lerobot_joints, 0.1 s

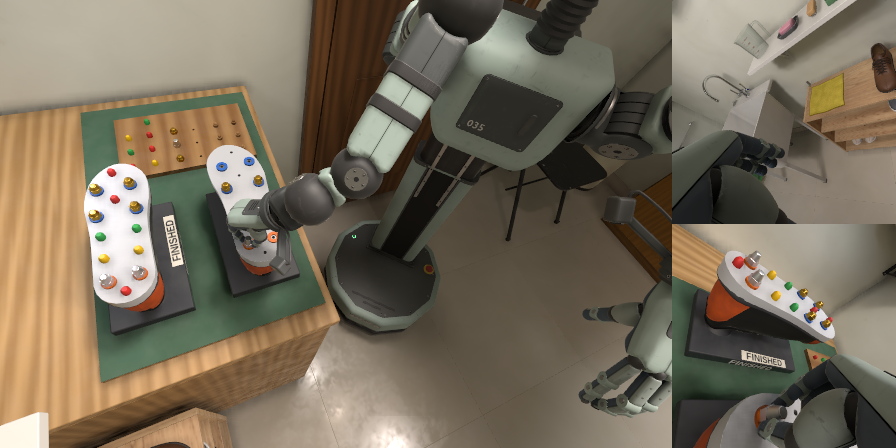R joints 134 -11 -9 99 28 -33 74, 511 -337 189, 0 0 -100, 2 -100 0, 3, tips 12 29 104, 13 51 105, 5 38 53, -8 36 47. L joints 150 21 49 97 56 -17 -17, 546 137 379, 0 0 -100, -100 0 0, 81, tips 13 10 103, 18 -89 104, 3 -89 105, -11 -90 102. Torso joints 811. Base. Camera 750 -158 737, -53 -8 -84, -38 91 15
{"right_j1.pos": 134.4, "right_j2.pos": -10.8, "right_j3.pos": -8.6, "right_j4.pos": 99.0, "right_j5.pos": 28.3, "right_j6.pos": -32.7, "right_j7.pos": 74.5, "right_grip.pos": 3, "right_thumb_x.pos": 12.4, "right_thumb_y.pos": 29.4, "right_thumb_z.pos": 104.2, "right_index_x.pos": 13.0, "right_index_y.pos": 51.4, "right_index_z.pos": 105.4, "right_middle_x.pos": 5.4, "right_middle_y.pos": 37.6, "right_middle_z.pos": 52.6, "right_ring_x.pos": -8.1, "right_ring_y.pos": 35.6, "right_ring_z.pos": 47.1, "left_j1.pos": 150.1, "left_j2.pos": 21.2, "left_j3.pos": 49.0, "left_j4.pos": 97.1, "left_j5.pos": 55.6, "left_j6.pos": -17.5, "left_j7.pos": -16.6, "left_grip.pos": 100, "left_thumb_x.pos": 12.6, "left_thumb_y.pos": 10.3, "left_thumb_z.pos": 103.3, "left_index_x.pos": 17.8, "left_index_y.pos": -89.0, "left_index_z.pos": 104.3, "left_middle_x.pos": 3.3, "left_middle_y.pos": -89.5, "left_middle_z.pos": 105.3, "left_ring_x.pos": -10.6, "left_ring_y.pos": -90.1, "left_ring_z.pos": 102.1, "t1.pos": 810.8, "forward.pos": 0.0, "left.pos": 0.0, "turn_left.pos": 0.0}

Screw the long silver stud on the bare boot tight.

{"right_j1.pos": 133.2, "right_j2.pos": -10.3, "right_j3.pos": -8.5, "right_j4.pos": 96.3, "right_j5.pos": 29.6, "right_j6.pos": -36.9, "right_j7.pos": 76.6, "right_grip.pos": 0, "right_thumb_x.pos": 17.2, "right_thumb_y.pos": 60.2, "right_thumb_z.pos": 88.4, "right_index_x.pos": 19.4, "right_index_y.pos": 21.4, "right_index_z.pos": 89.4, "right_middle_x.pos": 5.3, "right_middle_y.pos": 37.6, "right_middle_z.pos": 52.6, "right_ring_x.pos": -8.1, "right_ring_y.pos": 35.6, "right_ring_z.pos": 47.0, "left_j1.pos": 150.1, "left_j2.pos": 21.2, "left_j3.pos": 49.0, "left_j4.pos": 97.0, "left_j5.pos": 55.6, "left_j6.pos": -17.5, "left_j7.pos": -16.6, "left_grip.pos": 100, "left_thumb_x.pos": 12.6, "left_thumb_y.pos": 10.3, "left_thumb_z.pos": 103.3, "left_index_x.pos": 17.8, "left_index_y.pos": -89.0, "left_index_z.pos": 104.3, "left_middle_x.pos": 3.3, "left_middle_y.pos": -89.5, "left_middle_z.pos": 105.3, "left_ring_x.pos": -10.6, "left_ring_y.pos": -90.1, "left_ring_z.pos": 102.1, "t1.pos": 810.8, "forward.pos": -0.1, "left.pos": 0.0, "turn_left.pos": 0.0}
